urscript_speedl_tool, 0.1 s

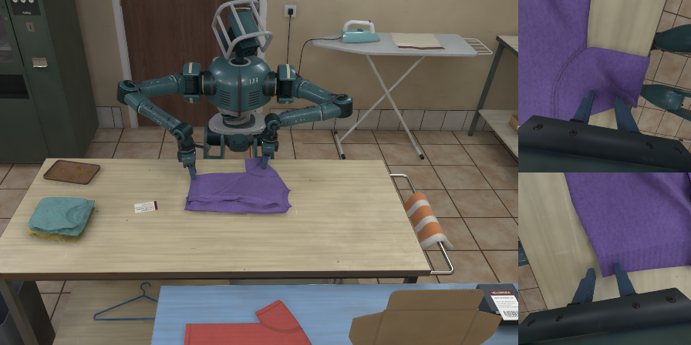R -238 1172 1569, 14 99 1, 8 0 -100, 34. L 57 1174 1662, -14 99 -1, -3 0 100, 36. Base. Camera 2050, 2 59 81, 100 -3 0

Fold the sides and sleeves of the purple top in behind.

speedl(in_tool([0.000, 0.000, 0.004, 0.00, 0.00, 0.00]), a=5) # right
rq_move(177) # right
speedl(in_tool([-0.001, -0.002, 0.005, 0.00, 0.00, 0.00]), a=5) # left
rq_move(172) # left
set_base([0.000, 0.000, 0.00])
